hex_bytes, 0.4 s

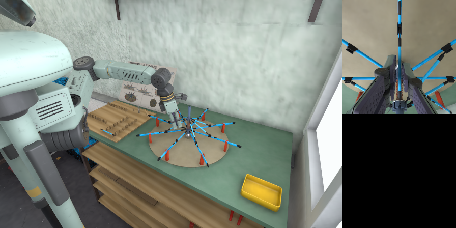R 23 465 715, 27 96 6, -21 -1 98, 10. Base. Camera 562, 0 50 87, 100 1 0

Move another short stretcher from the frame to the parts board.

800800800800800800FFF800800800
